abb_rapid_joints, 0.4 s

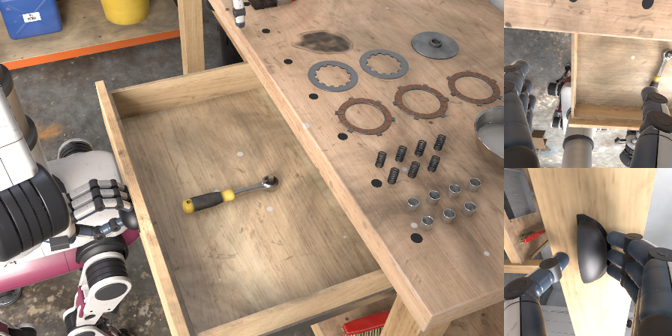R joints 14 42 60 90 -74 105 -42, 229 -269 42, 99 0 -13, 13 0 99, 45, tips 0 -32 145, 23 30 147, 0 31 147, -23 31 147. L joints 109 -1 48 79 122 56 -28, 531 -12 274, 0 0 -100, 0 -100 0, 126, tips 0 76 145, 23 -74 147, 0 -74 147, -23 -74 147. Torso joints 316. Camera 199 -941 844, 27 63 -73, 93 -37 3
T_ROB_R: MoveAbsJ [14.0,42.1,60.2,89.8,-73.7,104.6,-41.6], vmax, fine, tool0;
T_ROB_R: g_MoveTo 45.4;
T_ROB_R: Set_thumb [0.0,-32.4,144.9];
T_ROB_R: Set_index [23.0,30.5,146.6];
T_ROB_R: Set_middle [0.0,30.6,146.7];
T_ROB_R: Set_ring [-23.0,30.7,146.7];
T_ROB_L: MoveAbsJ [109.3,-0.6,47.8,79.2,122.4,55.6,-28.0], vmax, fine, tool0;
T_ROB_L: g_MoveTo 126.1;
T_ROB_L: Set_thumb [0.0,75.8,144.9];
T_ROB_L: Set_index [23.0,-74.1,146.5];
T_ROB_L: Set_middle [0.0,-74.1,146.5];
T_ROB_L: Set_ring [-23.0,-74.1,146.5];
Set_torso [315.9];

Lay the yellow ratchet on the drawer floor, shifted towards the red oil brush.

T_ROB_R: MoveAbsJ [13.9,45.8,56.3,94.4,-75.7,103.7,-41.6], vmax, fine, tool0;
T_ROB_R: g_MoveTo 44.3;
T_ROB_R: Set_thumb [0.0,-32.2,145.0];
T_ROB_R: Set_index [23.0,29.6,146.6];
T_ROB_R: Set_middle [0.0,30.9,146.6];
T_ROB_R: Set_ring [-23.0,30.9,146.7];
T_ROB_L: MoveAbsJ [109.2,-0.6,47.8,79.1,122.4,55.7,-28.0], vmax, fine, tool0;
